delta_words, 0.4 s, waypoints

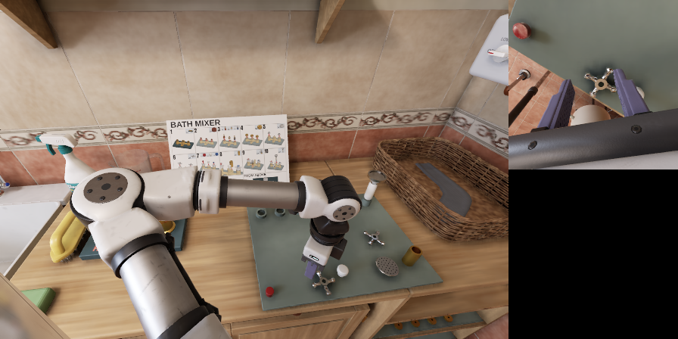R 146 506 291, -2 100 2, 54 -1 84, 49. Base. Head 28 37. Camera 1472, 0 61 80, 100 0 0

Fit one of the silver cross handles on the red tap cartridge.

R right 32 down 24 near 13 tipnear 1 ccw 2 tipright 1 B500500500
